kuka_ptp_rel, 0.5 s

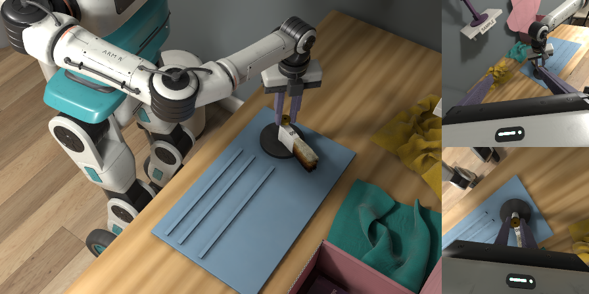R joints 80 2 -88 70 -100 88 -59, 487 39 102, 0 0 -100, 80 60 0, 25. L joints 31 57 14 131 -91 92 -9, 438 252 387, 62 -51 -60, -73 -65 -21, 128. Torso joints 384. Camera 728 -759 1041, -29 54 -79, 89 46 0

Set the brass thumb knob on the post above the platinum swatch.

R: PTP_REL {A1 -0.45, A2 -0.12, A3 -0.26, A4 -0.37, A5 -0.30, A6 -0.41, A7 0.81}
R: GRIP(0.0)
L: PTP_REL {A1 0.00, A2 -0.01, A3 -0.05, A4 -0.07, A5 -0.03, A6 -0.02, A7 -0.05}
